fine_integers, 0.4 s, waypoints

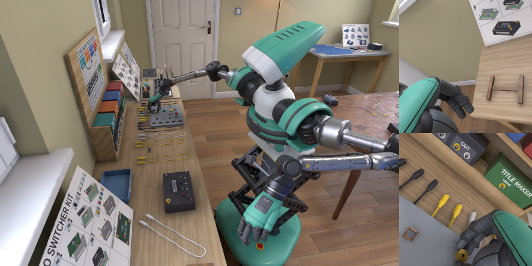R 443 -720 28, 1 0 -100, 98 -20 1, 14, tips 15 32 125, 23 62 126, 6 60 126, -10 40 66, -21 39 60. L 420 431 201, 1 0 -100, -92 -39 -1, 25, tips 15 -27 124, 24 -67 125, 6 -67 125, -10 -40 66, -22 -39 59. Base. Camera 713 768 805, -31 -78 -54, -93 37 1
44262,-71986,2755,24348,19787,93,1423,1489,3195,12476,2335,6199,12561,623,6036,12568,-977,4031,6584,-2102,3894,5977,41998,43094,20125,-26122,17310,-93,2452,1472,-2728,12435,2387,-6689,12523,642,-6671,12518,-1029,-4030,6559,-2156,-3893,5922,0,0,0

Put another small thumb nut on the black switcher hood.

44282,-71985,2727,24346,19788,94,0,1546,4131,12300,2313,5542,12470,633,5441,12450,-980,4031,6580,-2158,3900,5934,42006,43085,20127,-26122,17311,-91,2541,1465,-2634,12468,2385,-6694,12522,641,-6687,12524,-1035,-4019,6559,-2123,-3897,5924,5,11,0
